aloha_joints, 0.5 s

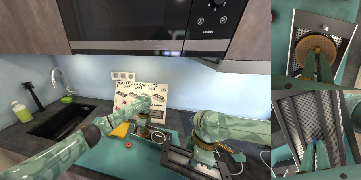R joints 102 41 -104 120 120 -96 27, 391 -159 113, -1 -2 -100, -99 16 1, 5. L joints 65 8 -54 70 98 -131 -6, 543 72 52, 0 -1 -100, 99 -17 0, 7. Torso joints 380. Base. Camera 141 22 537, 87 22 -45, 24 -97 0
[1.132, 0.145, -0.944, 1.214, 1.709, -2.282, -0.099, 0.06, 1.784, 0.721, -1.814, 2.093, 2.088, -1.683, 0.463, 0.05, 0.380, 0.000, 0.000, 0.000]

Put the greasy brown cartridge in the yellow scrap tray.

[1.254, 0.171, -0.979, 1.258, 1.928, -2.411, 0.054, 0.00, 1.786, 0.721, -1.813, 2.093, 2.090, -1.684, 0.464, 0.00, 0.380, 0.000, 0.000, 0.000]
